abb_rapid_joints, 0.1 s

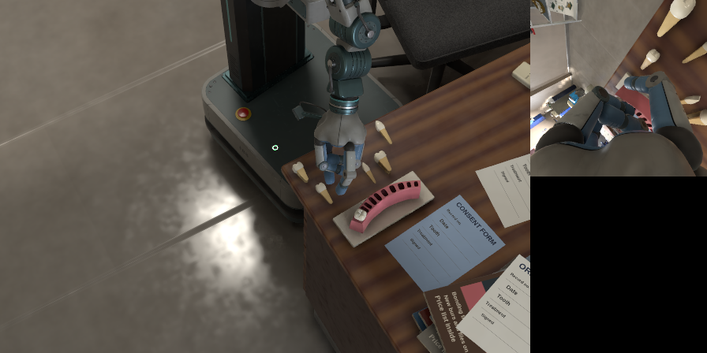R joints 81 -79 31 126 27 -6 -77, 502 -328 98, 43 -46 -78, 40 87 -30, 0, tips 0 22 128, 26 0 158, 0 -18 96, -26 0 158. Torso joints 576. Base. Camera 1132 -944 1737, -39 27 -88, 62 78 -3
MoveAbsJ [81.2,-79.3,30.9,126.2,26.6,-5.9,-77.1], vmax, fine, tool0;
g_MoveTo 0.0;
Set_thumb [0.0,21.7,128.0];
Set_index [26.1,0.0,157.8];
Set_middle [0.0,-18.1,95.6];
Set_ring [-26.3,0.0,157.8];
Set_torso [575.8];
Set_base [0.0,0.0,0.0];

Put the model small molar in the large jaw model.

MoveAbsJ [84.7,-80.3,29.5,129.2,23.3,-10.6,-69.3], vmax, fine, tool0;
Set_thumb [0.0,28.8,120.8];
Set_index [26.2,0.0,157.7];
Set_middle [0.0,-22.8,96.4];
Set_ring [-26.4,0.0,157.8];
